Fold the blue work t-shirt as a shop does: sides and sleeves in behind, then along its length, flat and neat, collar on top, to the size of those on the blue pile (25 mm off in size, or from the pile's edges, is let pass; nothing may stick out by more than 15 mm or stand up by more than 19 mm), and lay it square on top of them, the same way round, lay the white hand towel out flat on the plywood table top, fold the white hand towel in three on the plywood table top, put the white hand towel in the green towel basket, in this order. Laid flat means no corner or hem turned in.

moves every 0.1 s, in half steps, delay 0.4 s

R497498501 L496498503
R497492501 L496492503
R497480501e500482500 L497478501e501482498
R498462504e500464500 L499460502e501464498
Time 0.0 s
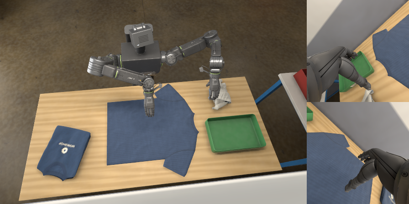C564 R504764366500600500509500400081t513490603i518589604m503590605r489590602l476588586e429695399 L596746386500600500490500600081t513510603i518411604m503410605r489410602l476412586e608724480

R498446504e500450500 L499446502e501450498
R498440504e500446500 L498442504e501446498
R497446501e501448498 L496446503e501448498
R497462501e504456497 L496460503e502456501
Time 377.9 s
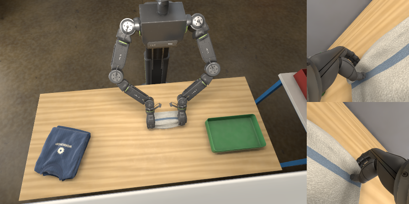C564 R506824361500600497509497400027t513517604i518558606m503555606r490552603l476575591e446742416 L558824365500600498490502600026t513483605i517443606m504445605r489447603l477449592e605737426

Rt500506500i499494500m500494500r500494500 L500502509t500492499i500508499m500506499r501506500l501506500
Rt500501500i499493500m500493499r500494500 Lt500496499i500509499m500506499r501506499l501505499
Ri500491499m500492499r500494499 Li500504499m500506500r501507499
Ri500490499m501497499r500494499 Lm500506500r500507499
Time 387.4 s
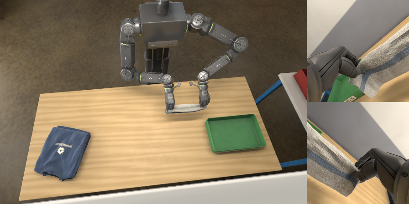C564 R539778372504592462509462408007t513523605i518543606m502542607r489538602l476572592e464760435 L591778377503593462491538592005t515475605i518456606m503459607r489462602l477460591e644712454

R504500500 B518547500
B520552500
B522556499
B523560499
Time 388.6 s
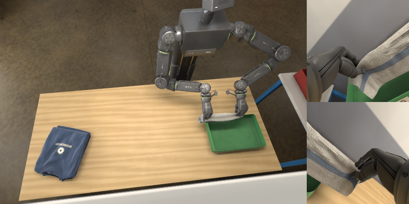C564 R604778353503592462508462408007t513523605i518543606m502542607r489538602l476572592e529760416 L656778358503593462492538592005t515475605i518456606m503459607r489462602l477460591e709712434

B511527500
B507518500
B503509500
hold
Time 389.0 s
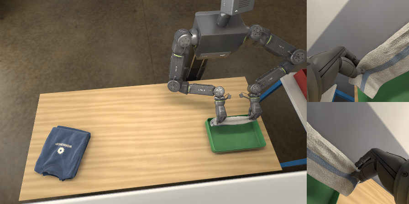C564 R623778348503592462508462408007t513523605i518543606m502542607r489538602l476572592e548761411 L675778352503593462492538592005t515475605i518456606m503459607r489462602l477460591e728712429

hold
hold
hold
hold
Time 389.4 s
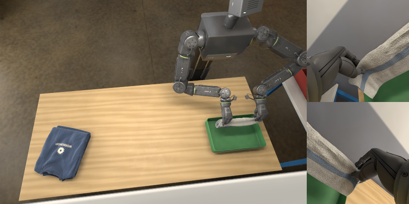C564 R628778346503592462508462408007t513523605i518543606m502542607r489538602l476572592e553761409 L680778351503593462492538592005t515475605i518456606m503459607r489462602l477460591e733712427

hold
hold
hold
hold
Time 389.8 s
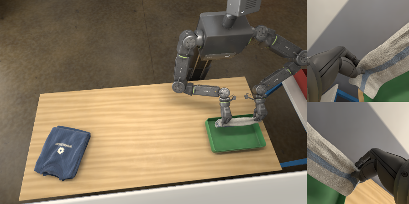C564 R628778346503592462508462408007t513523605i518543606m502542607r489538602l476572592e553760409 L680778351503593462492538592005t515475605i518456606m503459607r489462602l477460591e733712427

hold
hold
R503514504502500501500e509508514 L503514504503500499500
R504528505504500500500e517514527 L503528506504500500500
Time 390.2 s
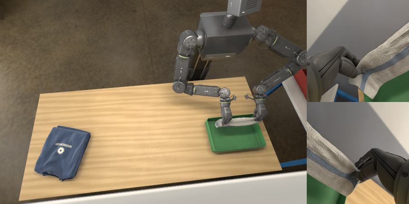C564 R628778346503592462508462408007t513523605i518543606m502542607r489538602l476572592e553760409 L680778351503593462492538592005t515475605i518456606m503459607r489462602l477460591e733712427

R507540508507500499500 L507538508506498501500
R509542509509500500500 L507542508507498499500
R507544508509500500500 L509542509509498500500
R508544506509500500500 L507544508509500500500
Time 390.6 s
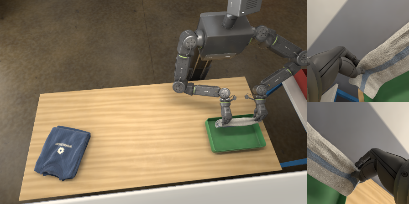C564 R628780346503593463508463407007t513523605i518543606m502542607r489538602l476572592e554761411 L680780351503593464492537593005t515475605i518456606m503459607r489462602l477460591e733712427

R504544505 L505544507506500501500
R502544505504500500500 L502544505504500500500
R498546504 L498546504504500500500
R498546504504500500500 L497544501504500500500i497526486
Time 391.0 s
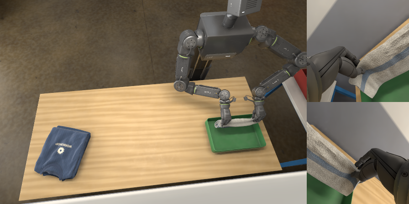C564 R630788348503595469509469405007t513523605i518543606m502542607r490538602l476572592e557763414 L682788353503595469491532594005t515475605i518456606m503459607r489462602l477460591e732715426

R496546503 L499544502
R497544501504500500500 L497544501504500500500e486518484
R498538492e502494483 L499538493e483516480
R501532480e504488475 L500532482
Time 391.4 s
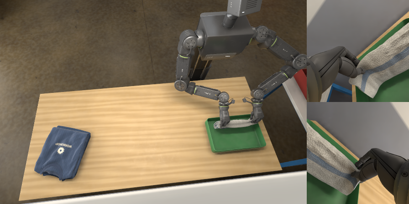C564 R631795348503595470509470405007t513523605i518543606m502542607r490538602l476572592e558764415 L682795353503596471491529595005t515475605i518456606m503459607r489462602l477460591e730718425

R500526470503500499500 L502526471
R501524469 L501524469502500501500
R501524469 L502524467
R501524469 L501524469
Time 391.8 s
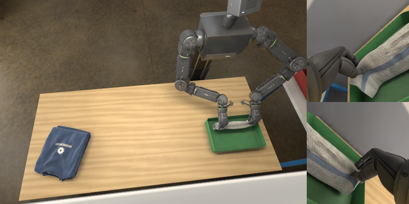C564 R631802347502596472509472404007t513523605i518542606m502542607r490538602l476572592e558763414 L682802352502596473491527596005t515475605i518456606m503459607r489462602l477460591e727721423

R501524469 L503524470501498498500
R500526470502500501500 L500524470
R500526470 L502526471
R500526470 L500526470500500500500
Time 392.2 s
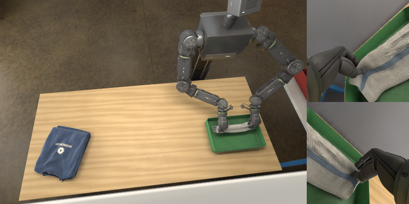C564 R631808340502596473509473404007t513522605i518542606m502542607r490538602l476572592e561761411 L683808345502596474491526596006t515475605i518456606m503459607r489462602l477460591e724724419

R502526471 L503526470
R501526473 L502526471
R501526478 L501526478
R499526486 L500526487
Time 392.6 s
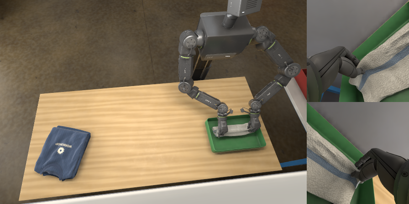C564 R632812335502597474509474404007t513522605i518542606m502542607r490538602l476572592e564760409 L683813340503597474491526596006t515475605i518456606m503459607r489462602l477460591e720727416

R497522496504500500500 L497522496504500500500e484506483
R498518504509500500500 L498516504509500500500e489496483
R497514510513500500500 L497512510513500500500e493492483
R496512512515500501500 L498512512515500501500
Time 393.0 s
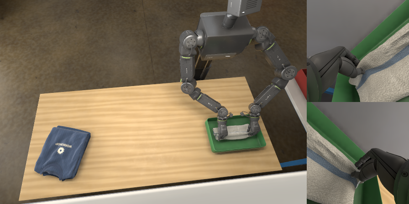C564 R632817331502597474509474404007t513523605i518542606m502542607r490538602l476572592e568758407 L684817336502597474491526596005t515475605i518456606m503459607r489462602l477460591e717730413

R496512512515500501500 L498512512517500502500
R498512512515500501500 L498514512517500502500
R497512510512500499500
hold
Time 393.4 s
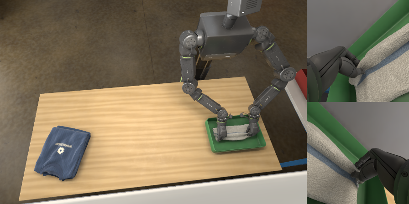C564 R632820333502598481509481402007t513522605i518542605m502541606r490538602l476572592e570758406 L684820337502598481491519598005t515476605i518456606m503459607r489463602l477460591e716729411

L500510504
R497508501502500501500
hold
hold
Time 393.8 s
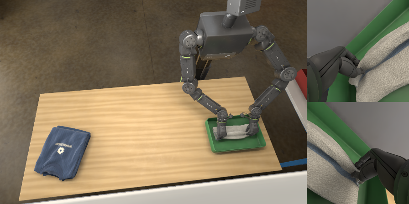C564 R632820334502599487509487401007t513522605i518542605m502541606r490537602l476572592e570758406 L683820339501599487491513599005t515476605i518456606m503459606r490463602l477460591e715728409

R498494499495500502500 L499496502494500499500
R496480498487500500500 L500482500488498498500
R497468496482500500500 L501470498483498498500
R497460496479500498500 L499460497480500499500
R498456495476500499500e484500501 L498456495476500499500
